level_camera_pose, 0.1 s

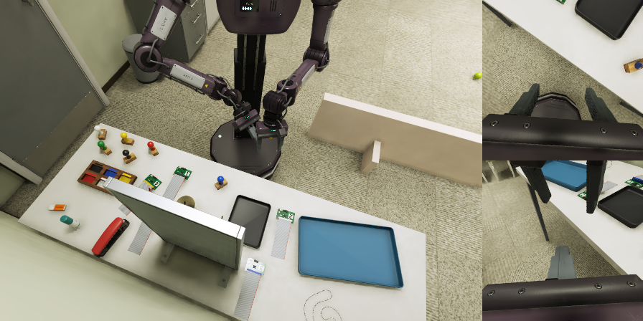R 92 865 600, 53 53 -66, -78 -1 -63, 0. L 132 821 532, 1 96 -27, -99 -3 -16, 72. Base. Camera 1741, 2 87 50, 100 -2 0
R523716400553553434422499437000 L533705383501596473401497484072 B500500500

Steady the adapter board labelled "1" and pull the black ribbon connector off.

L533706385503599484403500478072
